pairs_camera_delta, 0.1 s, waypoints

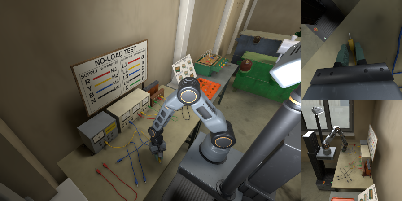R 51 355 918, 11 94 31, -94 20 -27, 22. Base. Camera 872, 2 -78 -62

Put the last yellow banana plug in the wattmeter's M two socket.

position x=+1 y=+3 z=+2 rotation rx=+0.1 ry=-0.1 rz=+0.1 | base forward=+0 left=+0 turn_left=+0.0
